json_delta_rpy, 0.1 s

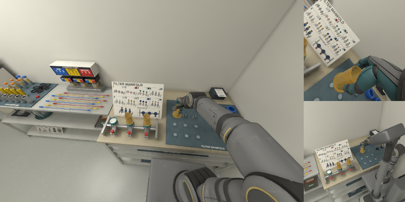R 419 51 1073, 0 0 -100, 99 15 0, 41, tips 13 12 105, 18 65 105, 4 65 105. Base. Camera 19 168 1550, 68 8 -73, 11 -99 0

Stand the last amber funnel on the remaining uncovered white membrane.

{"arm": {"grip": 0.32}}
